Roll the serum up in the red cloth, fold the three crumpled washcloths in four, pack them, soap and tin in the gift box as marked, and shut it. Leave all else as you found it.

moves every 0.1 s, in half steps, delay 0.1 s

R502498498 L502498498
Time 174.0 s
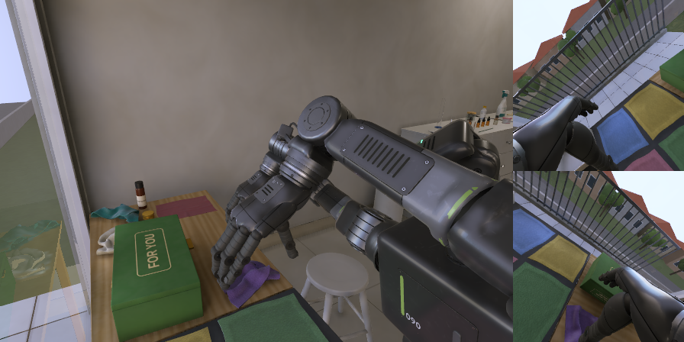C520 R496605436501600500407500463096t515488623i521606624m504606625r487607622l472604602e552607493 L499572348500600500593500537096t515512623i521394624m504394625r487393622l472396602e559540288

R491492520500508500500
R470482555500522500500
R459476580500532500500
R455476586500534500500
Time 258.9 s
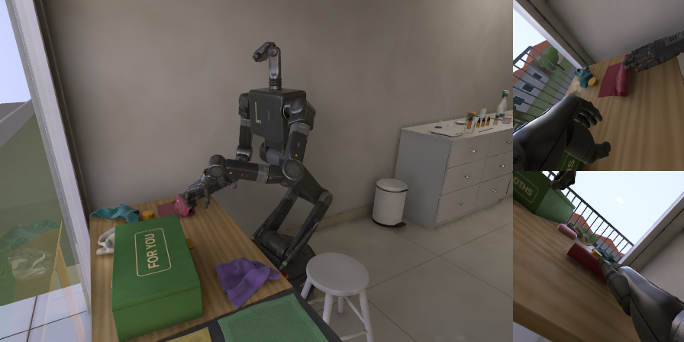C520 R427681613458588479421453460027t556604575i526639603m504653602r482645597l460624584e481640711 L437648548500600500592500461040t515481624i521426625m504425625r488425622l473423610e533613548

hold
hold
Ri500499500
R498498500i500503497
R492494494i500499500
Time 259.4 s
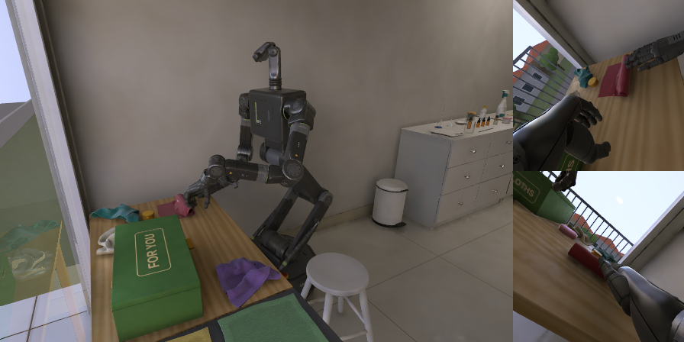C520 R427681613458589479421453460028t556604575i526639602m504653602r482645597l460624584e481640711 L437648548500600500592500461040t515481624i521426625m504425625r488425622l473423610e533613548

R482490489i501504495
R463496477
R451504470
R463508477i500504495
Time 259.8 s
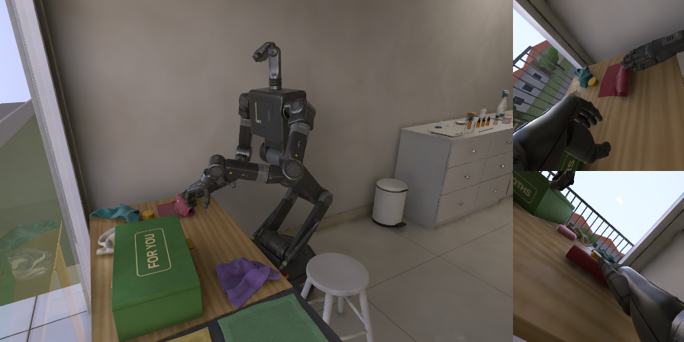C520 R422680610458588479421453460028t556604575i527640601m504653602r482645597l460624583e478640706 L437648548500600500592500461040t515481624i521426625m504425625r488425622l473423610e533613548

R486508493
R500508500 L500498502
R502506502
R500508502i500499500
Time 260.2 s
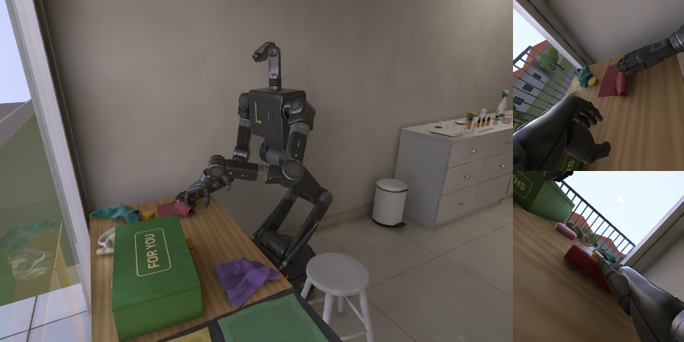C520 R419682607458589479421453460029t556604575i526641600m504653602r482645597l460624583e477640704 L437648548500600500592500461040t515481624i521426625m504425625r488425622l473423610e533613548

R500508502i500500499
R500506502500500500500i501502498
Ri501503496
Ri501504494
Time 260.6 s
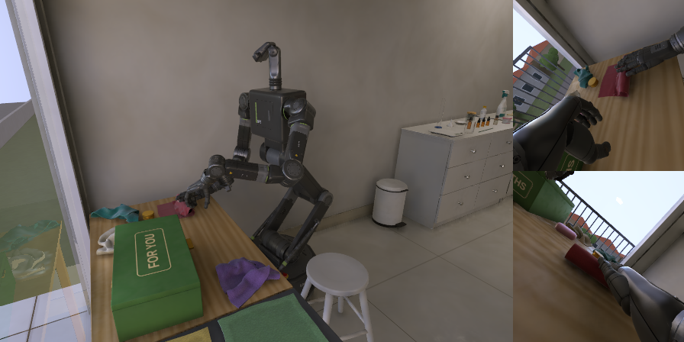C520 R419683607458588479422453460029t556604575i527643598m504653602r482645597l460624583e477641704 L437648548500600500592500461040t515481624i521426625m504425625r488425622l473423610e533614548

Ri501503494
R502500502i501503495
R508500506i501502495
R516496509i500502495
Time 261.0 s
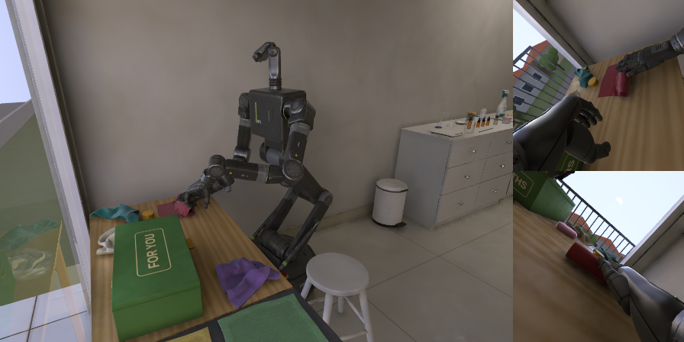C520 R419683608458588479421453460031t556604575i527645595m504653602r482645597l460624583e477641704 L437648548500600500592500461040t515481624i521426625m504425625r488425622l473423610e533614548

R521496513i500503494
R521496513i500502496e507500516
R520494511i500501499
R520494511
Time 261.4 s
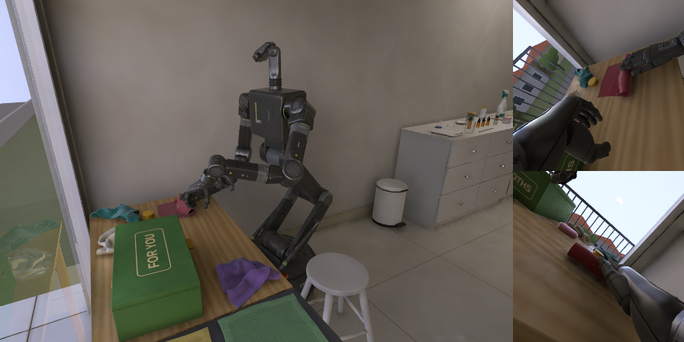C520 R424683610458588479421453460031t556604575i527645595m504653602r482645597l460624583e479641707 L437648548500600500592500461040t515481624i521426625m504425625r488425622l473423610e533614548

R520498511
R520498511
R512498508i500499500
hold
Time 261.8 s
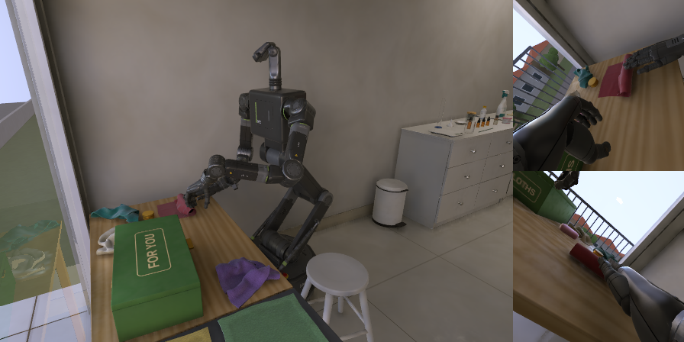C520 R428682612458588479421453460031t556604575i527646594m504653602r482645597l460624583e482641710 L437648548500600500592500461040t515481624i521426625m504425625r488425622l473423610e533614548

Ri500498502
hold
R498500500i500499502
R492504496
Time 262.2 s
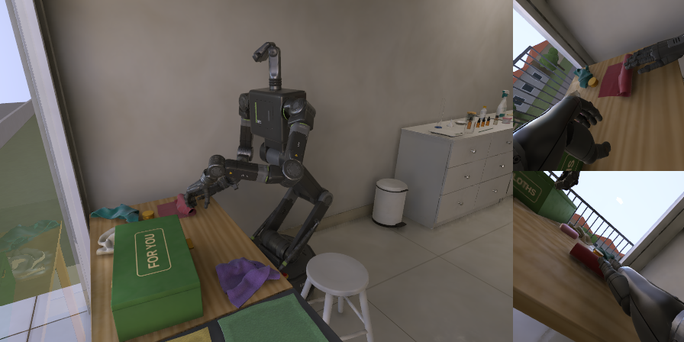C520 R427682612458588479421453460030t556604575i527644596m504653602r482645597l460624583e482641710 L437648548500600500592500461040t515481624i521426625m504425625r488425622l473423610e533614548

R484506493
R480504491
R480500491
R478498491i500499501r500500501
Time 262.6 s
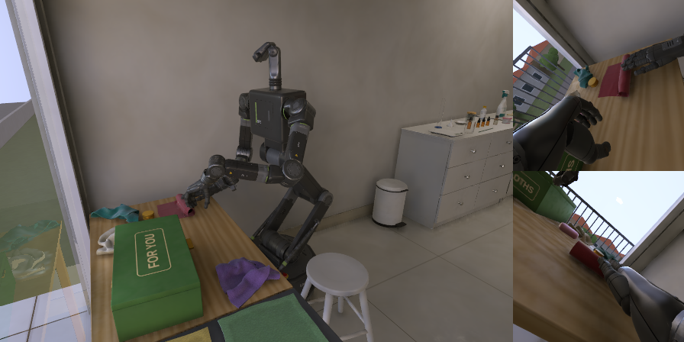C520 R424683610458588479422453460031t556604575i527644596m505654601r482645596l460624583e480641707 L437648548500600500592500461040t515481624i521426625m504425625r488425622l473423610e533614548

R478498491
R480500491
R480500491i499498502
R480502491
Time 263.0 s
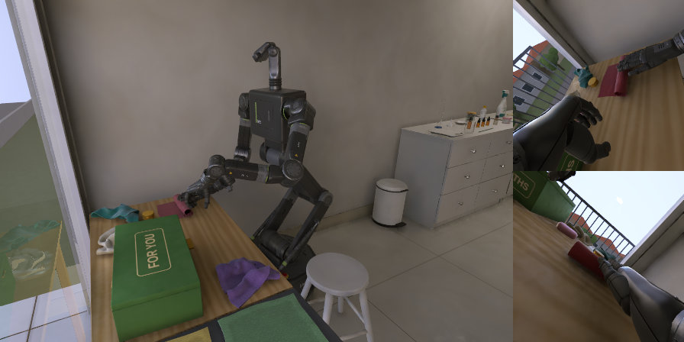C520 R419683608458588479421453460030t556604575i527644596m504653602r482646597l460624583e477641704 L437648548500600500592500461040t515481624i521426625m504425625r488425622l473423610e533614548

R480502489r500499500
R480502489
R480504491e480496489
R480502491i500499502
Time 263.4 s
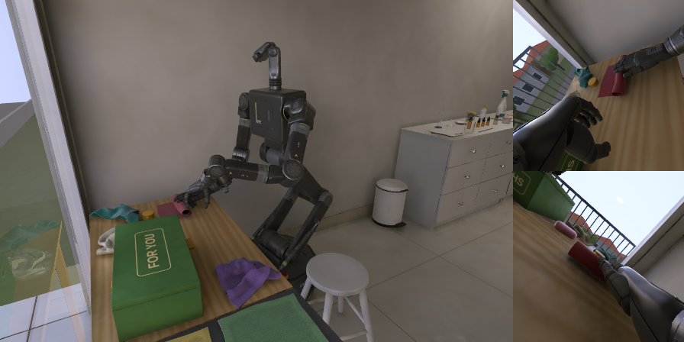C520 R415684605458588479421453460030t556604575i526643597m504653602r483645597l459625583e474640701 L437648548500600500592500461040t515481624i521426625m504425625r488425622l473423610e533614548

R480502493
R488502496
R496502500i501498502l501498502
hold
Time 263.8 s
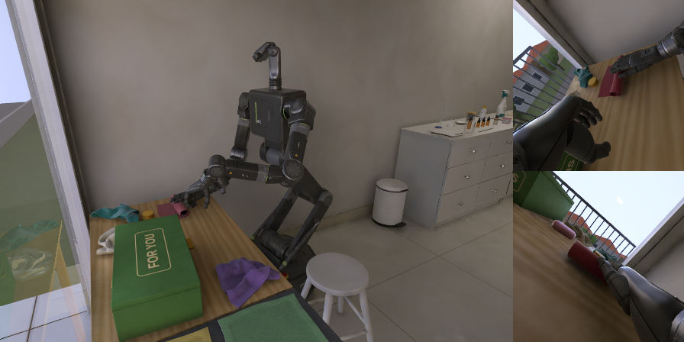C520 R412684604457588479422452460030t556604575i527644596m504653602r483645597l460625582e472640700 L437648548500600500592500461040t515481624i521426625m504425625r488425622l473423610e533613548

Ri500497502l501497503
Rl501496504
Ri500499501l501495505
Ri500501500
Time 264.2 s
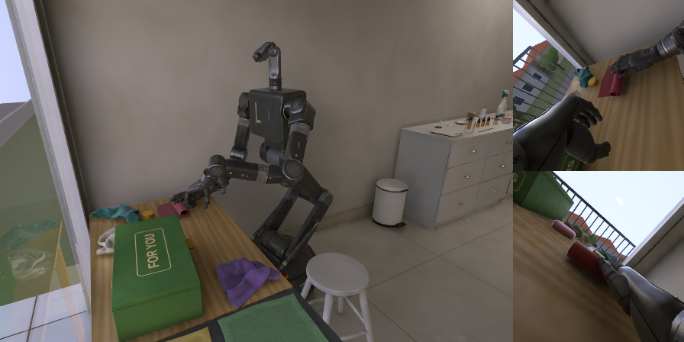C520 R412684604457588479422452460029t556604575i527641598m504653602r483645597l460624583e472640700 L437648548500600500592500461040t515481624i521426625m504425625r488425622l473423610e533614548

Ri500501499l500497503
Ri500501499
Ri500501499l500498503
hold
R496502498l501495507
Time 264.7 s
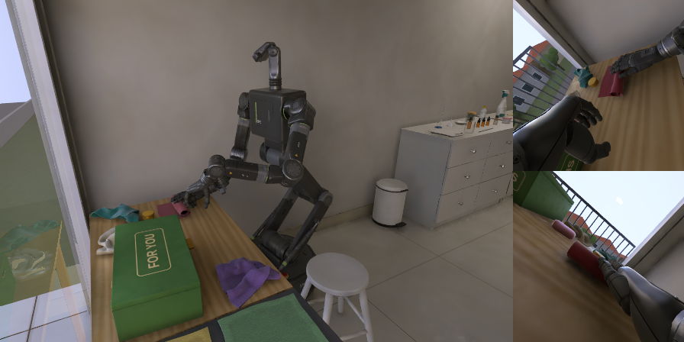C520 R412684604457588479422452460030t556604575i527644597m504653602r483645597l460624583e472640700 L437648548500600500592500461040t515481624i521426625m504425625r488425622l473423610e533614548

R486504495l501494507
R478504491l501494507
R476506489
R476506489l501494506
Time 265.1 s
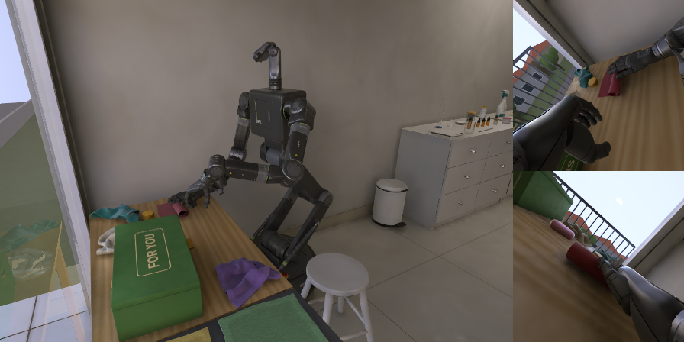C520 R408684602457588479422452460030t556604574i527644597m504653602r483645597l460623585e470639697 L437648548500600500592500461040t515481624i521426625m504425625r488425622l473423610e533613548

R476504489
R476502489
R476502489
R476500489t500499502l501500501
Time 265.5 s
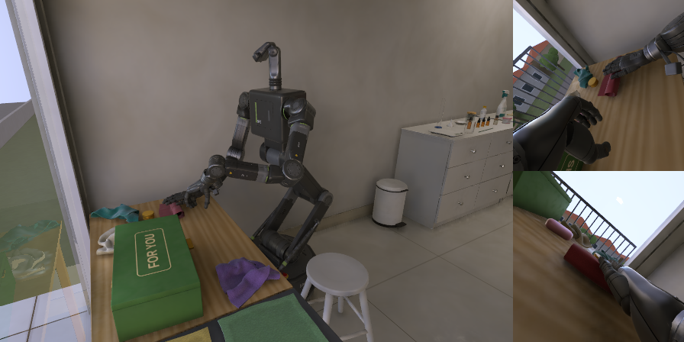C520 R402683599457588479422452460029t555605573i527644597m504653602r483645597l461618590e467638694 L437648548500600500592500461040t515481624i521426625m504425625r488425622l473423610e533614548

R476500489t500499502l500501499
R476500489l500504496
R476498489t500499502l499504496
R476498489l499503496
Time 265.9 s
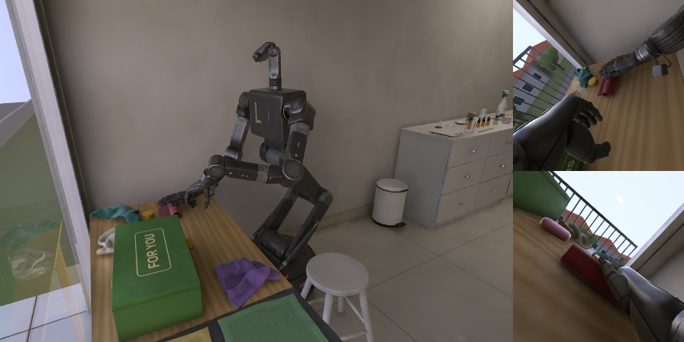C520 R397683597458588479421453460029t555604574i527644597m504653602r483645597l461622587e464637690 L437648548500600500592500461040t515481624i521426625m504425625r488425622l473423610e533614548

R476498489t500499502
R476496489t500499502l500500499
R476496489
R476498489t501499501
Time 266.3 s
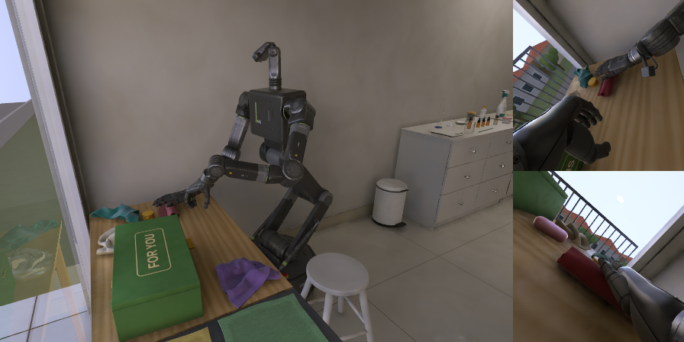C520 R392682594458588479421453460030t555604575i527644597m504653602r483645597l460622585e461635686 L437648548500600500592500461040t515481624i521426625m504425625r488425622l473423610e533613548

R476498489t500499501
R476498489t502499501
R476498489t501499501e479486483
R476498489t501500500
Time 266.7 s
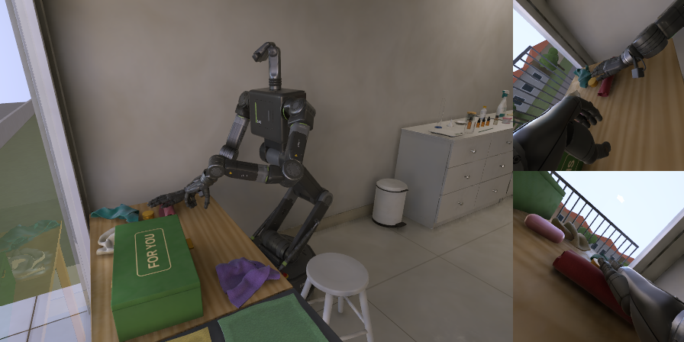C520 R386682591458588479421453460030t556603576i527644597m504653602r483645597l460622585e457633682 L437648548500600500592500461040t515481624i521426625m504425625r488425622l473423610e533613548

R476498489t502499500
R475498487t502500499
R476498489t500500499
R476498489
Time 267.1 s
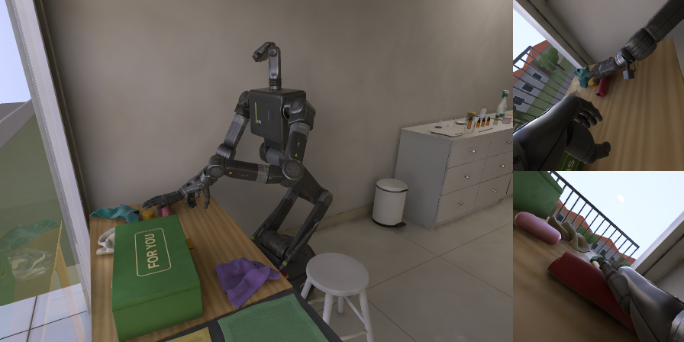C520 R381682588458588479421453460031t558603575i527644597m504653602r483645597l460622585e454630677 L437648548500600500592500461040t515481624i521426625m504425625r488425622l473423610e533613548

R476500489
R478500489t499501500
R476500491
R482500493t499501500
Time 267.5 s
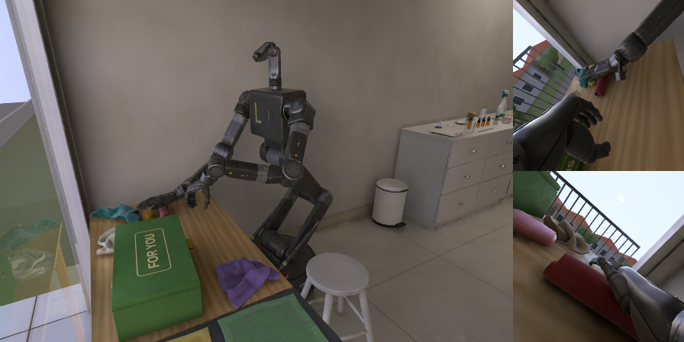C520 R376682586458588479421453460030t556604575i527644597m504653602r483645597l460622585e451627672 L437648548500600500592500461040t515481624i521426625m504425625r488425622l473423610e533613548

Rt501500499
R500500500t501499499
hold
Rt500499500
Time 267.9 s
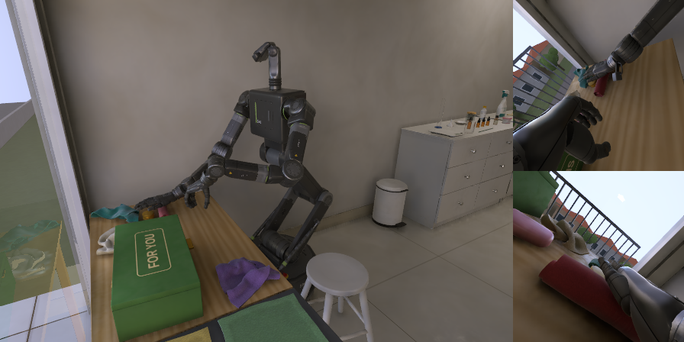C520 R374682585458588479421453460030t556604574i527644597m504653602r483645597l460622585e450626670 L437648548500600500592500461040t515481624i521426625m504425625r488425622l473423610e533613548

hold
Rt500500501
hold
hold
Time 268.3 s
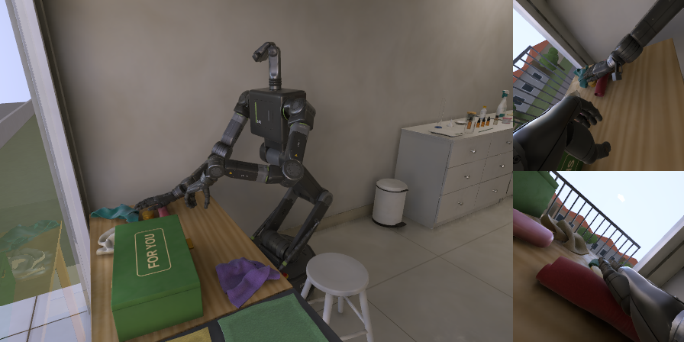C520 R374682585458588479421453460030t556604574i527644597m504653602r483645597l460622585e450626670 L437648548500600500592500461040t515481624i521426625m504425625r488425622l473423610e533613548

hold
R502494504
R502488504t499501500
R500482504
R500480502t500501500
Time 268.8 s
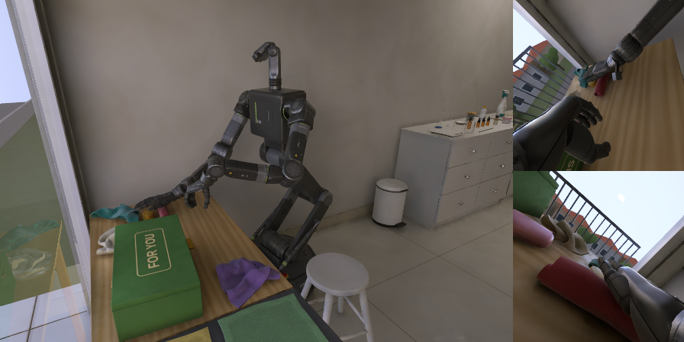C520 R374681585458588479421453460030t556604574i527644597m504653602r483645597l460622585e450626671 L437648548500600500592500461040t515481624i521426625m504425625r488425622l473423610e533613548

R502482502
R504478502500498500500t499500500
R518464509502496496500t494502500
R535452519506494490500
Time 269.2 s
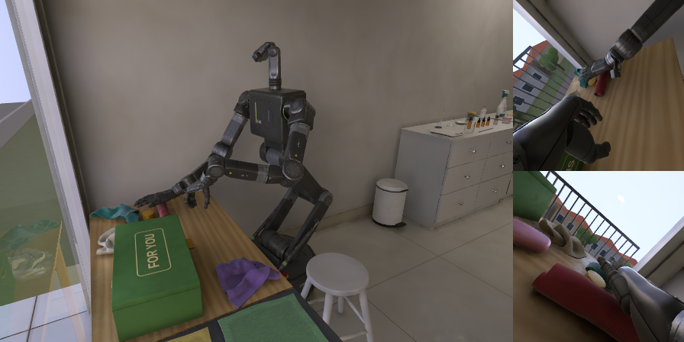C520 R375677585459589479421454459030t556604574i527644597m504653602r483645597l460622585e450628675 L437648548500600500592500461040t515481624i521426625m504425625r488425622l473423610e533613548

R547446520508494488500t498501500e492510548
R549444520507492486500t502499500
R549444518507492486500t504499500
R547446518507492486500t503499500
